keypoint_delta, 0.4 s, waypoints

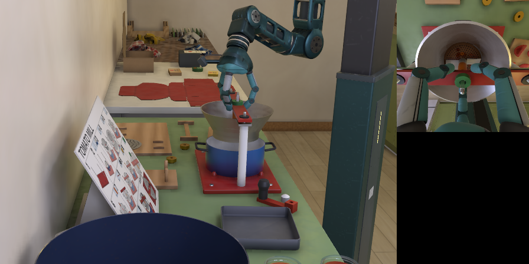R 108 390 1539, 0 100 0, 43 0 90, 43, tips 0 -28 151, 23 13 151, -30 17 153. Base. Camera 1356, 1 30 96, 100 -2 0

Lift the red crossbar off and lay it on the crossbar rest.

R500442500506500512493500486t500505498i492496497m514492495 B500500500
